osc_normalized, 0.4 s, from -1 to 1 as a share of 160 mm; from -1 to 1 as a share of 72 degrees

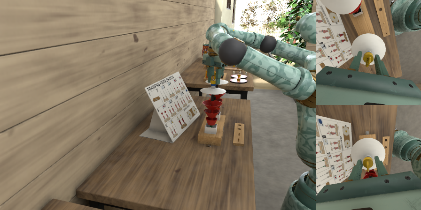R 576 7 1051, 0 0 -100, -88 -47 0, 37. L 514 175 1051, 0 0 -100, -97 25 0, 37. Base. Camera -12 1258 1344, 59 -74 -33, -79 -62 -2

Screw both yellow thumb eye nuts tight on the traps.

[0.001, -0.003, 0.002, -0.001, 0.003, 0.685, 0.33, 0.001, -0.004, -0.001, -0.005, -0.001, 0.683, 0.33, 0.000, 0.000, 0.000]
